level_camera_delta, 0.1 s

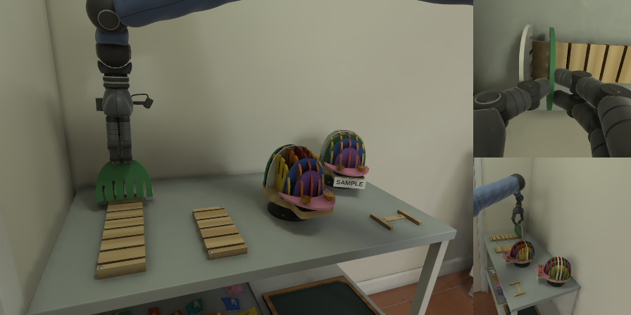R -290 255 718, 1 100 -4, 31 -4 -95, 0, tips 0 -13 176, 15 10 178, -15 10 178. Camera 1216, 2 32 95, 100 -5 0

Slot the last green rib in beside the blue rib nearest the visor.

R502493500t500523488i500484492m500482492
